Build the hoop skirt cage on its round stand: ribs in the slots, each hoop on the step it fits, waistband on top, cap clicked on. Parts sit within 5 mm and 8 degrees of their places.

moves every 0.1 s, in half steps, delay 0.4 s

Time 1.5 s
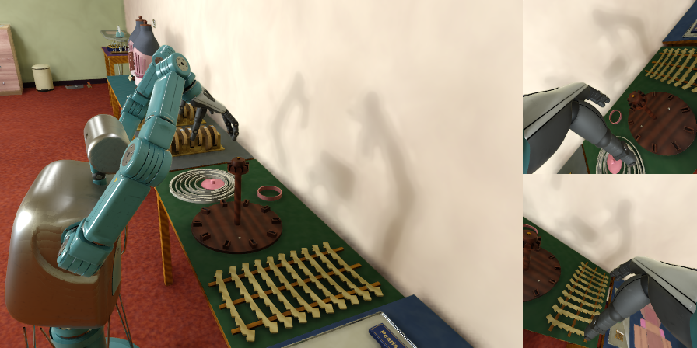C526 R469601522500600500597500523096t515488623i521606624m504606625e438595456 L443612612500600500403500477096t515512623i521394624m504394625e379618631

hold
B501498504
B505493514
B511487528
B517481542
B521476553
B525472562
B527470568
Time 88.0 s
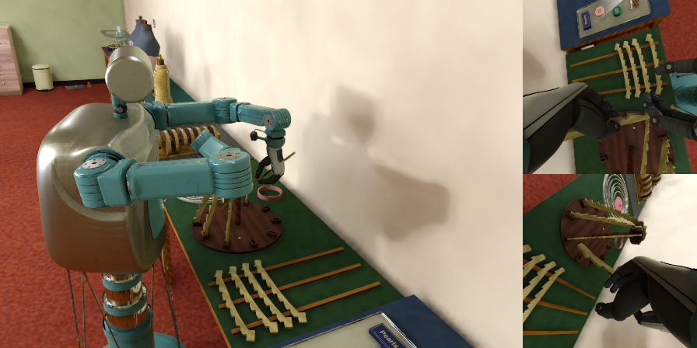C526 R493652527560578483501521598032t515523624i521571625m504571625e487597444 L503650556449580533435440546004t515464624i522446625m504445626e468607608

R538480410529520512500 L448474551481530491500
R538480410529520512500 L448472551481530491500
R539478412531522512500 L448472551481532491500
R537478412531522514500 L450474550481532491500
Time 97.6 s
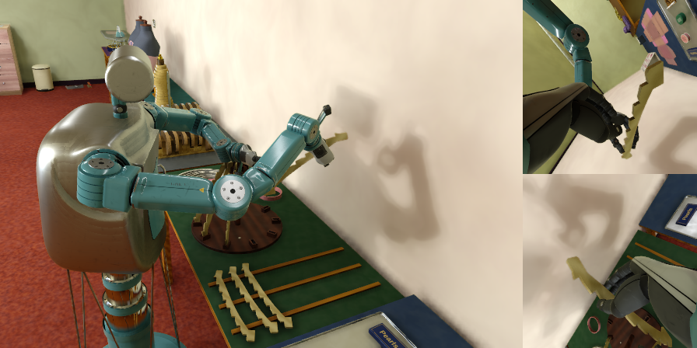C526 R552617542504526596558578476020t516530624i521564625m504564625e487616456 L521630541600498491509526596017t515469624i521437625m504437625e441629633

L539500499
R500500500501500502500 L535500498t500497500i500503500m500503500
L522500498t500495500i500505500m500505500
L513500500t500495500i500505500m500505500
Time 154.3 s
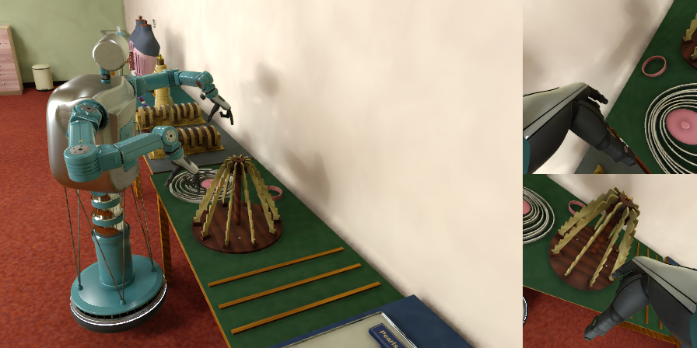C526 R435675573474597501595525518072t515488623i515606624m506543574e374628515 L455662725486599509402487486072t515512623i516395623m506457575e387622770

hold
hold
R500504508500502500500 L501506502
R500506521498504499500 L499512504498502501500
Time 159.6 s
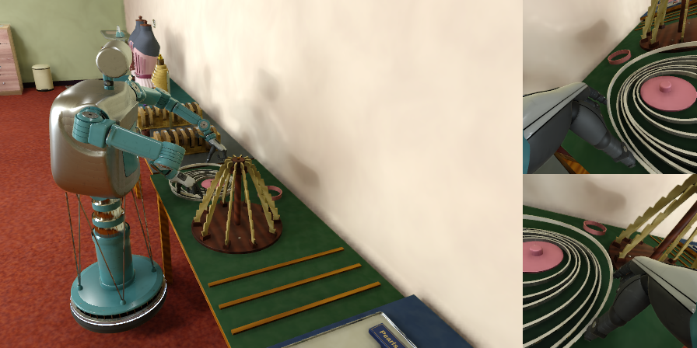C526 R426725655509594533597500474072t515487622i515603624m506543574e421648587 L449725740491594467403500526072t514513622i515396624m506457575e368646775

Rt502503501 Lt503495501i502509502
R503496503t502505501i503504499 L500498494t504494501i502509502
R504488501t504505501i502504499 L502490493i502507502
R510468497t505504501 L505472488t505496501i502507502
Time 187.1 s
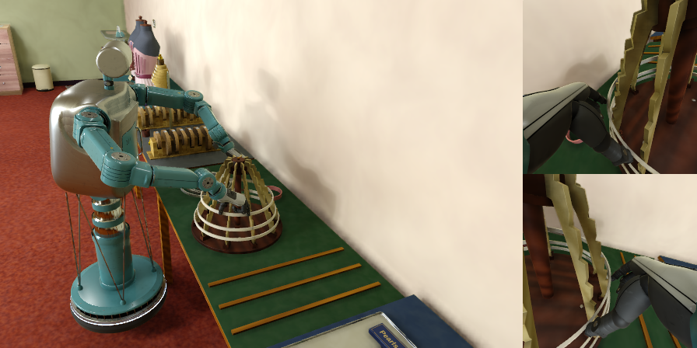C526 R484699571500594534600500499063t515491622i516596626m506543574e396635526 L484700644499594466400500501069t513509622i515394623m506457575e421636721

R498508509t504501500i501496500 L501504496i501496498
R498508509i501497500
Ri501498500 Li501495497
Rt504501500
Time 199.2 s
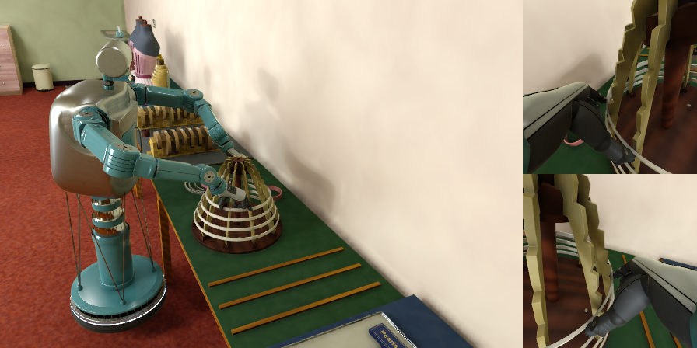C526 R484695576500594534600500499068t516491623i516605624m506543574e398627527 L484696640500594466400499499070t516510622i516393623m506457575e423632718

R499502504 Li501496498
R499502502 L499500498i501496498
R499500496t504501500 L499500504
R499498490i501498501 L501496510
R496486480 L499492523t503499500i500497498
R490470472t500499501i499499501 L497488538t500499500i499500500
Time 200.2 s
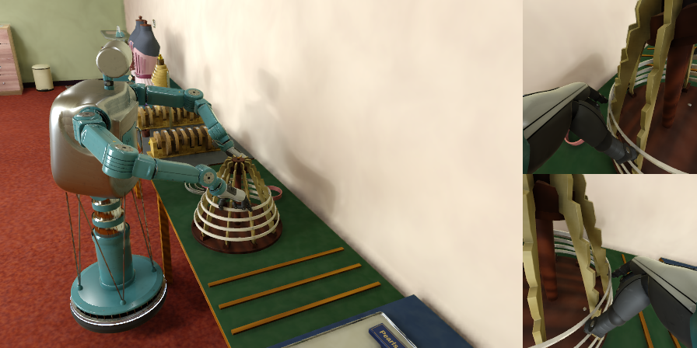C526 R483693573500594534600500500066t519493623i517605624m506543574e396626525 L483695644500594465400499500068t520508622i516393623m506457575e422631723

R441422532499504502500t499499500i499501500 L471522558
R444424544 L471520558
R448430557499502502500 L471520558
R452440570 L471520558e471502550
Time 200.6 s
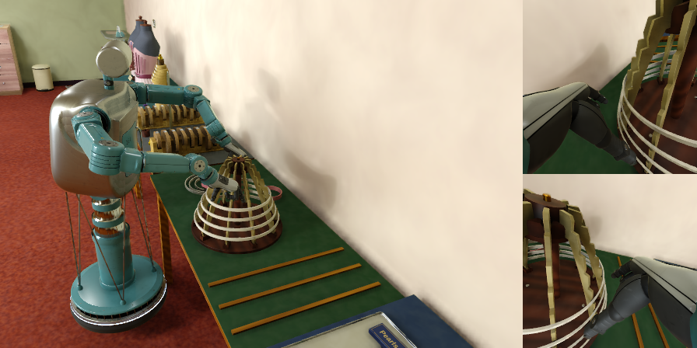C526 R474679572501594533600500498071t516489623i516605624m506543574e386620519 L479695655500594465400500500071t516512623i515394623m506457575e418631734

R455454582 L473520556e472498546
R459468589501502502500 L473518556
R466484596e551470533 L471518557
R471498600500500500500 L471518558
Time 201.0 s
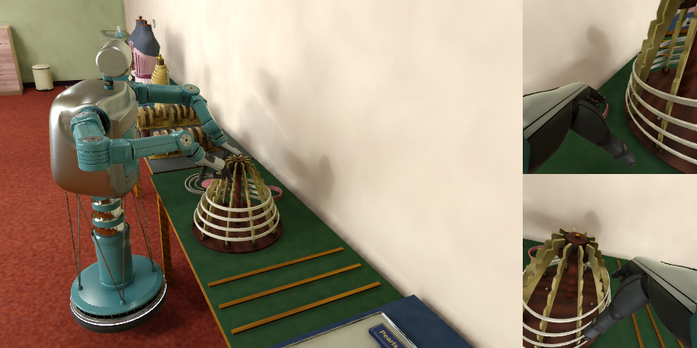C526 R462663582501595533600501495071t515488623i515604624m506543574e383615518 L473700668500594466400500500072t515512623i515394623m506457575e412632746

R476514601 L473520558
R477528600 L473520558
R481538597 L471520557
R483548592500498500500 L471518558
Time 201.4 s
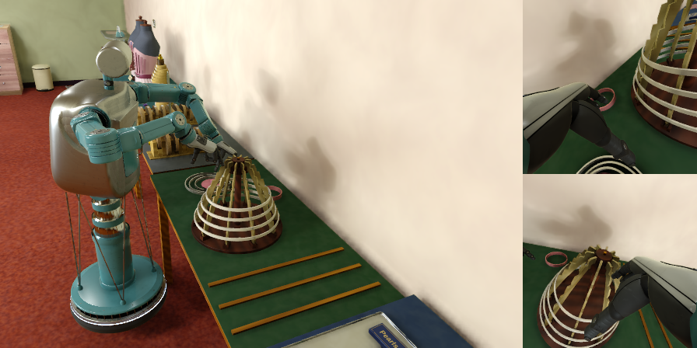C526 R453657602501595532600501494071t515488623i515604624m506543574e393610525 L467703680500594465400500499072t515512623i515394623m506457575e404633756

R484556588e562518576 L471520558e462494532
R487562585502498499500e556526577 L473518556
R488568581502498499500e550538577 L473518556
R487572577e543546575 L471520558
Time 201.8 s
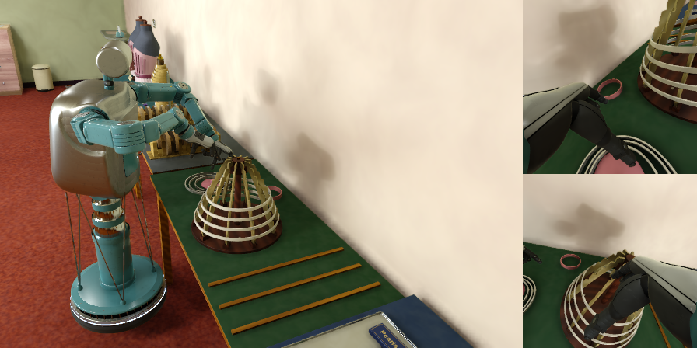C526 R449664623501595532600501495071t515488623i515604624m506543574e409611539 L460708692500594466400500500072t515512623i515394623m506457575e395634764

R488576572502498499500 L471520558
R489578568 L473518556
R488582566 L473518556
R490584564501498498500 L471518558
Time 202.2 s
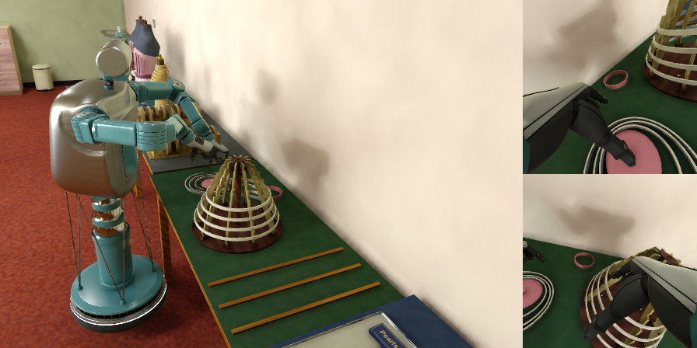C526 R446677641500594533600501496071t515488623i515604624m506543574e420618556 L454712705500594466400500500072t515512623i515394623m506457575e386633771

R490586559501496498500 L471520558
R489588555 L471520557
R489590553 L474520554
R489588549502498499500 L475522551
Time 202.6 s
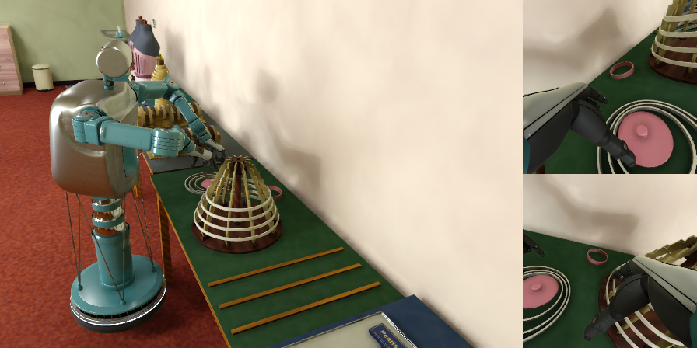C526 R443695656500594533600501497071t515488623i515604624m506543574e424631572 L448716717500594465400500500072t515512623i515394623m506457575e377632775

R492578538 L480528539
R495566524 L486534523
R498546513 L495530510
R499524504 L499520502
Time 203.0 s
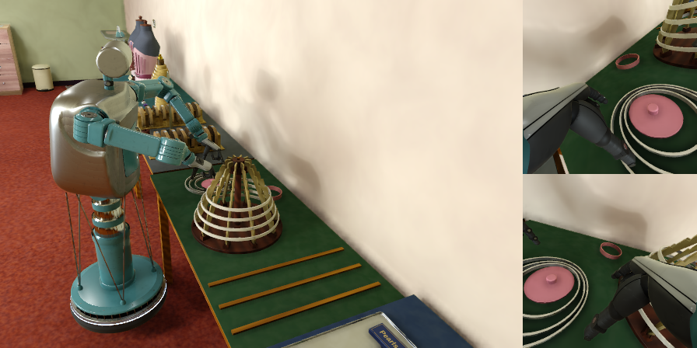C526 R441714668500594534600500499071t515488623i515604624m506543574e423645585 L443720729500594465400500500072t515512623i515394623m506457575e369632778

R500508500 L500508500
hold
hold
hold
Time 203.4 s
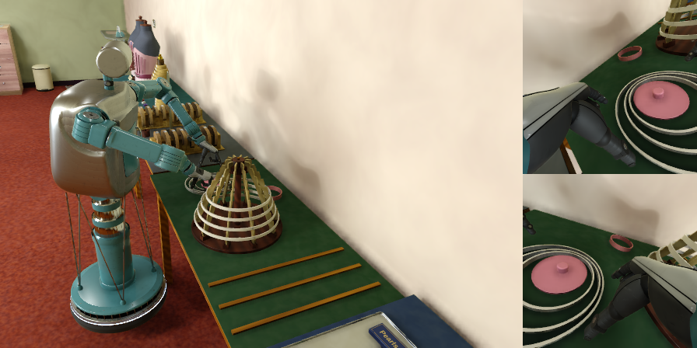C526 R440726673500594534600500500071t515488623i515604624m506543574e420652589 L440726733500594465400500500072t515512623i515394623m506457575e369634778

R502504499 L499504498
R500508500 L499508498
R499518502 L499518498
R501526502 L501526496
R501528504 L500528494
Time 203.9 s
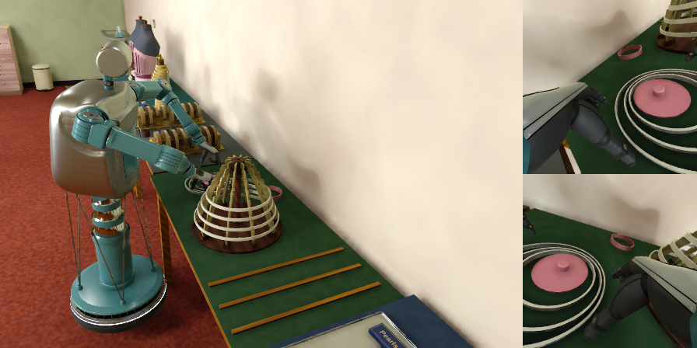C526 R440727673500594534600500500071t515488623i515604624m506543574e420652589 L440727733500594465400500500072t515512623i515394623m506457575e369635778

R500522506 L500522494
R499514511 L499514490
R500508513 L501506489
R500502513 L501502489
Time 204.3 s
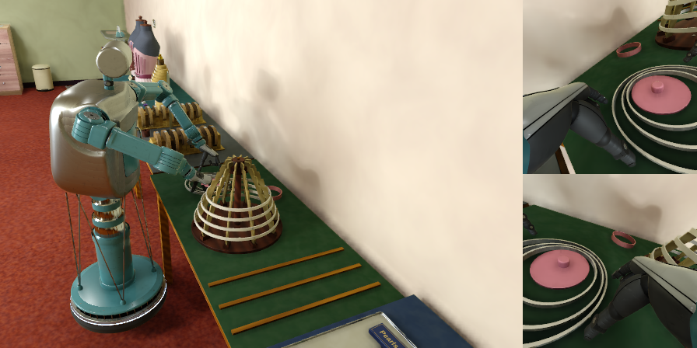C526 R440732673500594534600500500071t515488623i515604624m506543574e419655591 L440732733500594465400500500072t515512623i515394623m506457575e370638777

R501498510 L502498491
R500496506 L500496494
R499490504 L498490494
R499480502 L499480496500502500500t502500500i501501500
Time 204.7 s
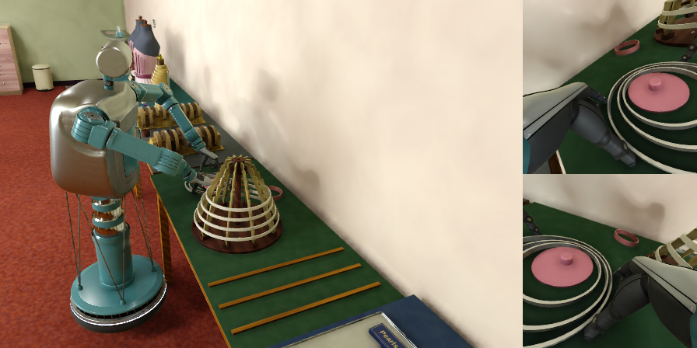C526 R440734675500594534600500500071t515488623i515604624m506543574e417657593 L440734730500594466400500499072t515512623i515394623m506457575e371641776

R499470502t502500500i502502499 L499472496i501501501
R501466502i502503499 L501468496i502501501
R499468502 L501470496t503499501
R499476504t502500500i502504499 L499478496
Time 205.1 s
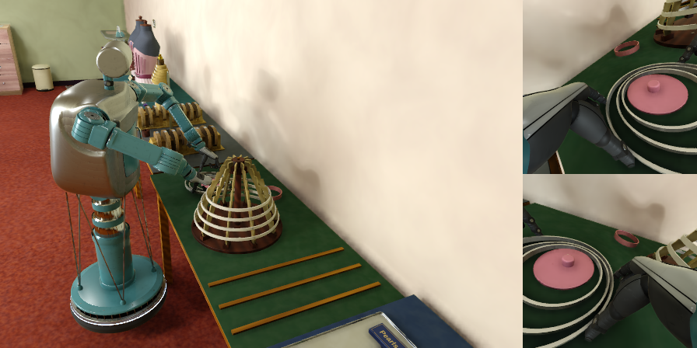C526 R440732676500594534600500499071t514488623i514604624m506543574e418656593 L440731730500594466400500500072t514513623i514394623m506457575e370639776

R499486504i503503499 L499488496i502502501
Rt502501500i503503499 L501494496
R501498502t503502501
hold
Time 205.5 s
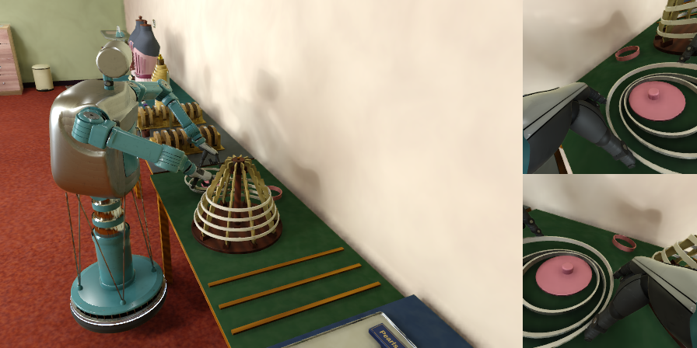C526 R440726676500594534600500499072t514487623i514605624m506543574e420652592 L440726730500594466400500500073t515513623i515393623m506457575e369635778

Ri501499501 Lt503498501i502502501
Rt503502500i501498501
Ri501497501
Li502503501
Rt504501500i501497501 L499498496
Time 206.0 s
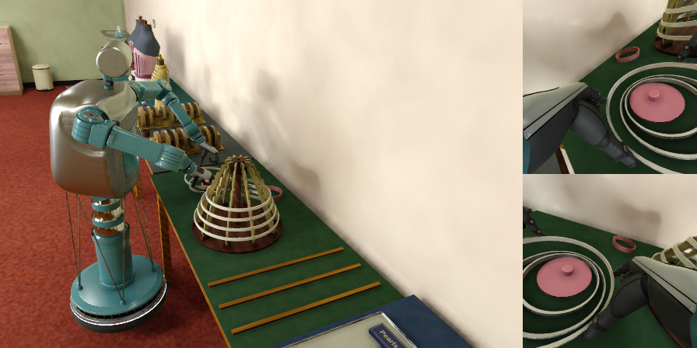C526 R440725676500594534600500500074t514487623i516609622m506543574e420652592 L440725730500594466400500500073t515513623i515394623m506457575e369635778

R500492500t503498499 L500492494
R501484496t503496499i501497502 L500484487t503497501
R505460482i501497501 L505462476e502482501
R510436470i501497501 L510436464e501472504
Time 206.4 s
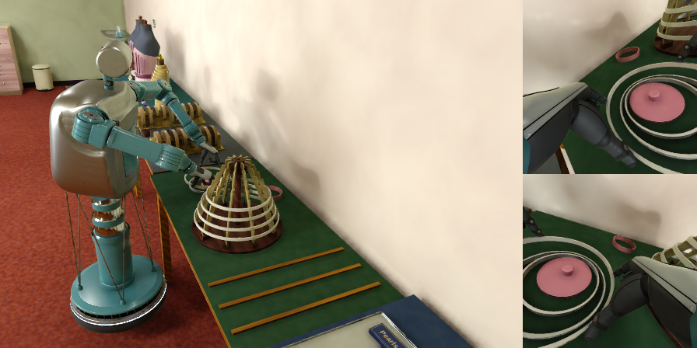C526 R440725676500594534600500500074t515487621i516607623m506543574e420652592 L440725730500594466400500500072t515513623i516394624m506457575e369635778

R513416459 L515416452e503470503
R515408452 L515408444500500500500i501503500
R516404447500498500500i501497501e511424438 L515404439i501504501
R515404445i501496501 L515406437t503496501i501505501
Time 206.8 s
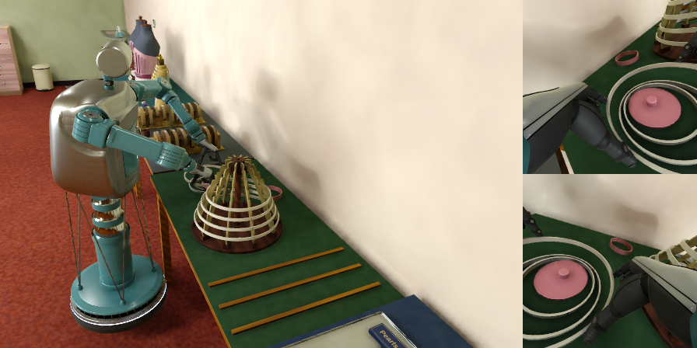C526 R441717672500594534600500499077t515483620i515605624m506543574e422646587 L441717726500594466400500500072t515513623i516395624m506457575e369631778

R516406441i501495501 L519406436i501506502
R518408441t502501500i502495501 L520408434t503495502i501507502
R519410438i502494502 L520410432i500508502
R519412436i502493502 L521412429i501508502
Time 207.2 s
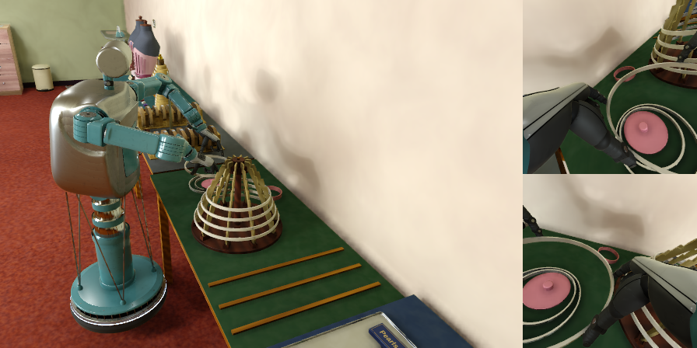C526 R445698660501594534600500500077t515482620i515604624m506543574e424632574 L445698715500594466400500500072t515514622i516396624m506457575e371626778

R520414434t501502501i503492503 L522414425t503494502i501509502
R521416431i503492502 L523416422t503493502i501509502e565458464
R523418429t501502501i503492502 L523418422i501509502
R524420426t501502501i503492502 L524420420t504492503
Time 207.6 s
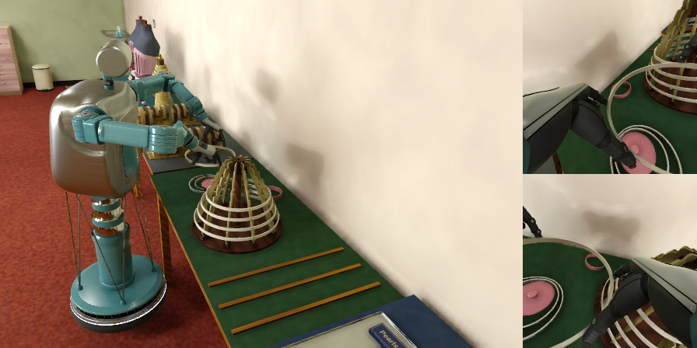C526 R449679647500594534600500499077t516481619i515601624m506543574e421619559 L449679701500594466400500500071t515514622i515400625m506457575e380622775

R526422426t500502501 L527424415i502508502
R527428423 L528428412t505492503
R529434421i503494501e447476449 L530432410t505491503e561452426
R530438418 L533438407
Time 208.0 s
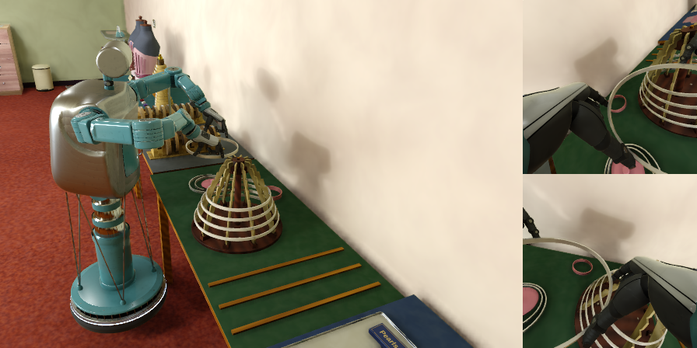C526 R454662631500594534600500499074t515481619i515597626m506543574e412610544 L454662686500594466400500500069t514514622i515403626m506457575e393613766

R533446413i503495501 L536448404t506490503i502506501
R538460410 L540460401
R544478410 L545476399t507490503i502506501e546480403
R547496411 L548496400e542488400
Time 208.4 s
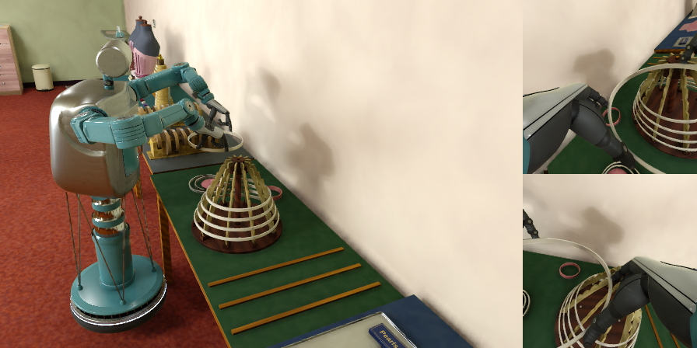C526 R461648613500594534600500499073t515481619i515596626m506543574e401605532 L461648668500594467400499500069t513514622i515404626m506457575e406604752

R548524421 L549524411
R547552434 L550550423
R545576455 L548574442t507490503i502506501
R540592472e511530503 L540590459
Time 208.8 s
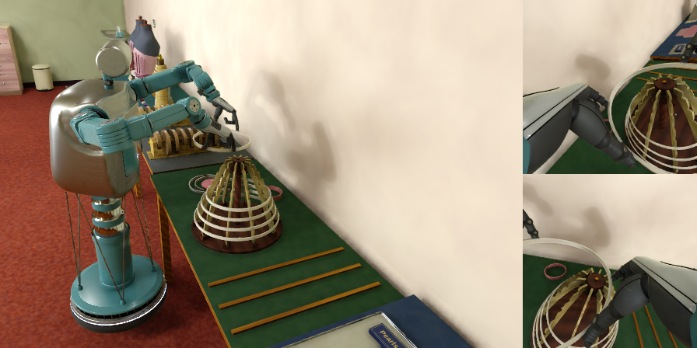C526 R470643593500594534600500499073t515482619i515596626m506543574e394607526 L470643648499594467400499500068t514513623i515404626m506457575e416601732

R530596487e517530508 L532596474
R522592498i504494501e517530509 L525592484
R514580504e515526510 L516578491
R506566507 L507566494t507491503
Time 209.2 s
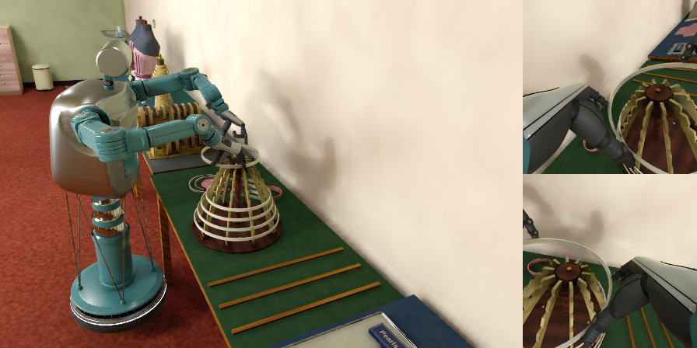C526 R480657582500594534600500499073t515482619i515596626m506543574e395614525 L480658637499594467400499500067t514512623i515404626m506457575e422609719

R500554508i504494502 L503554495
R498548509 L500546494
R498540509 L500538494t508491503
R497534509i503494501 L500534494e502514491
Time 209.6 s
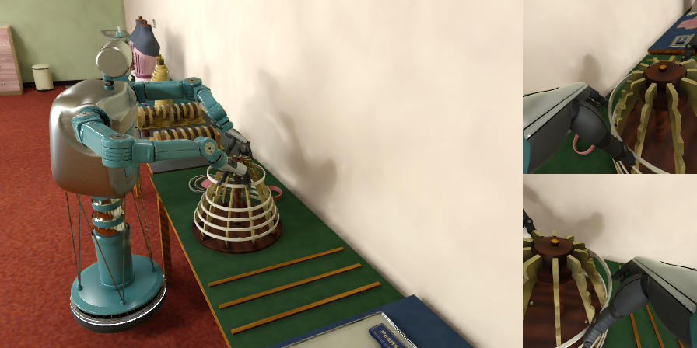C526 R484674580500594534600500499072t515482619i516595626m506543574e397619526 L484675635499594466400499500067t515512623i516404626m506457575e423619715

R497530509i503494501 L498528492
R496526507t500502502i503495501 L498522492
R496516507t500503503 L498516492i502506502
R494510508t500504502 L498508492t508494502
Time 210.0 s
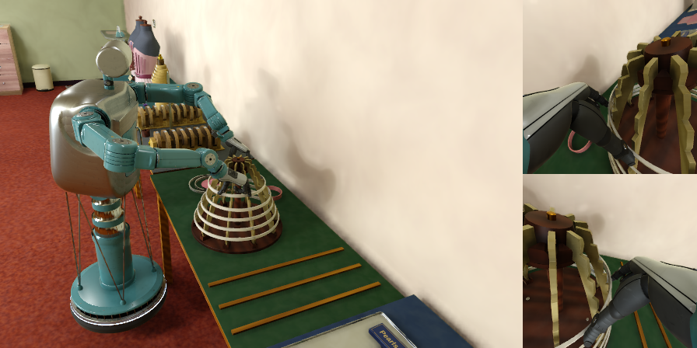C526 R484683580501594534600500499072t515483620i516596626m506543574e398623527 L484683636500594466400500500065t515511623i516404626m506457575e424623715

Rt501504502 L497504490t507494502i502505501
R497506509t501504502 Lt507495502
Ri504493502 Li501503500
R496506507t502505502 Lt506495502
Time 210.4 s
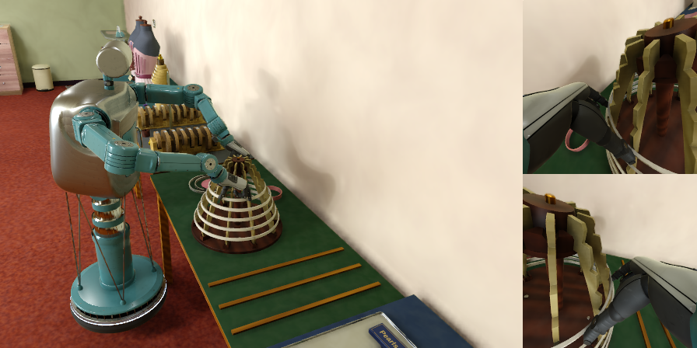C526 R484686580501594534600499499071t514485622i515598626m506543574e399624527 L484686636500594466400500500064t516510624i516405627m506457575e424625714

hold
Lt506496502i502503501
L498504492
R497506505t503503501 L496502495t506496501
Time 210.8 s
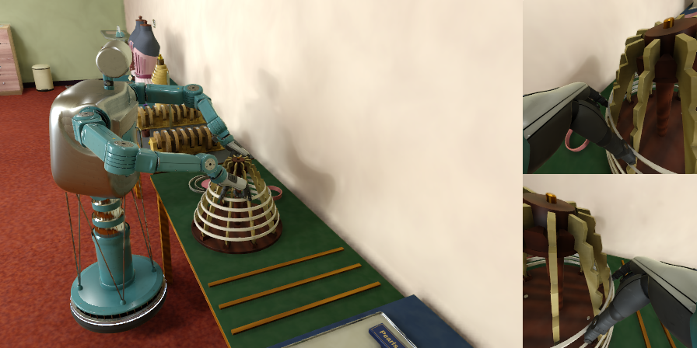C526 R484686580501594534600499499069t514487622i516598626m506543574e398624527 L484686636500594466400500500065t516511624i516405626m506457575e424625714

R498504499i503493501 L497500503
R495498489 L497498511t505497501i501503501
R492484479t502503501i501494501 L497492524
R486464473t500499500 L494488537t501500500i500501500
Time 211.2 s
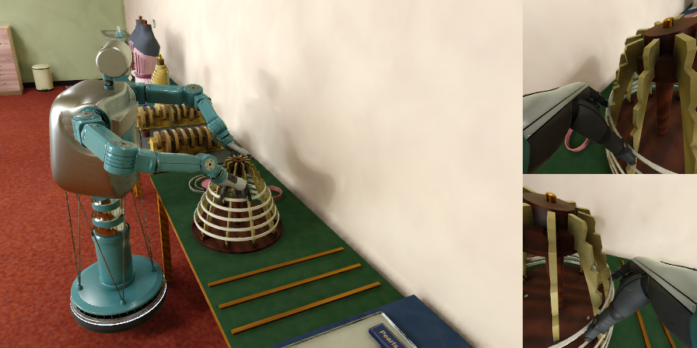C526 R484686580501594534600499499068t514488623i516598626m506543574e398624527 L484687636500594466400500500065t516511624i516404626m506457575e424625714

R472442477498500501500t499497499i498506499 L487498550t497503499i499491498
R461424488496500501500t498497499i497512497 L481510556t495504499i499488497e487494554
R452416506495502504500i498512497 L475520557i499490497
R447416524i498508498 L473522556t497502499
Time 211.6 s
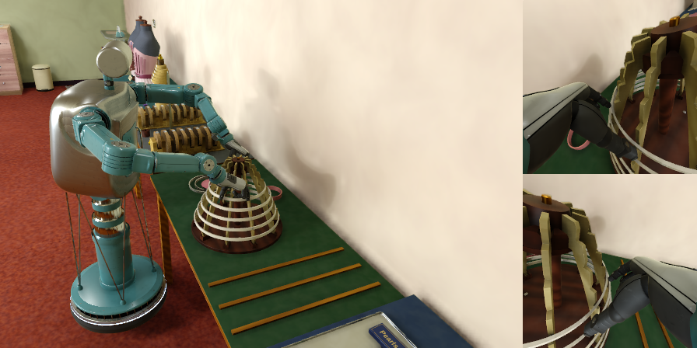C526 R482682576500594534600500500062t517490624i518592627m506543574e395623525 L483685641500594466400500500061t521508624i517407627m506457575e423624720

R446424543496500501500 L471526557
R446434558496500501500e493470498 L473524558
R448450572496500501500e512468511 L473524558
R451464583e524472518 L473524556
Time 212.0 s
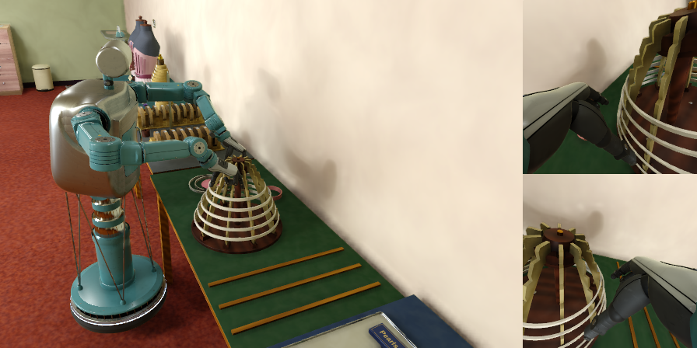C526 R473665577500595532600501499072t515487623i516605624m506543574e388617520 L478688653500594466400500500069t516512623i516398625m506457575e419625732

R456480592499500502500e537476527 L472524554
R460494597e549478538 L471524557
R465506600e555480544 L471524557
R467516599 L473524556
